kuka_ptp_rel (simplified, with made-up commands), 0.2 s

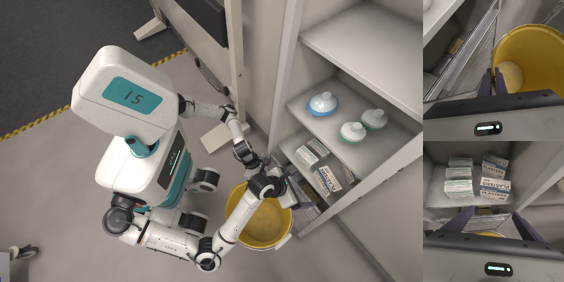R joints 63 5 -46 89 -144 87 24, 613 53 722, 57 36 -74, 53 -85 0, 113. L joints 39 31 -50 119 -148 87 52, 501 85 568, 52 -22 -83, -19 -97 14, 9. Torso joints 49. Camera 479 -263 1549, -27 46 -85, 95 27 -16

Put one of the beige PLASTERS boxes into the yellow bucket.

L: PTP_REL {A1 -0.09, A2 0.07, A3 0.00, A4 -0.05, A5 -0.03, A6 -0.15, A7 -0.05}
L: GRIP(0.0)
